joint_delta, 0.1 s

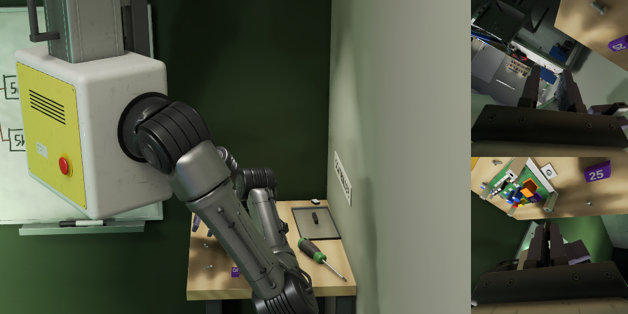R joints 21 24 -51 125 41 -79 -55, 358 7 121, 16 59 -79, -82 -37 -43, 7. L joints 29 29 -55 112 93 -93 -50, 286 46 116, -64 -45 -62, 74 -57 -36, 27. Torso joints 456. Base. Camera -624 -1296 884, 56 75 -34, 79 -61 -2

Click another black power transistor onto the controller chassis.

R528425505425464398636493 L453523481584468526536500 B500500500
